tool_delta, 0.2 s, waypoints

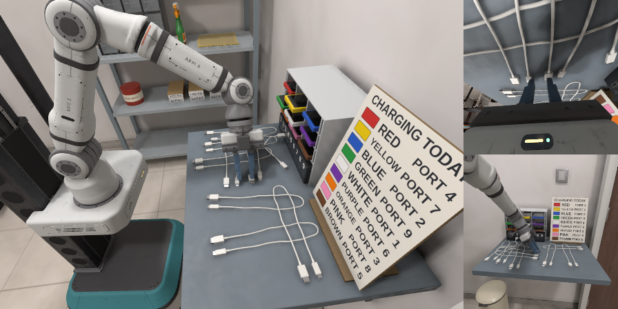R 14 484 463, 6 86 -50, 99 -1 11, 24. Camera 508, -3 66 75, 100 5 0

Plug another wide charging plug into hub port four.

R499492495500500499499
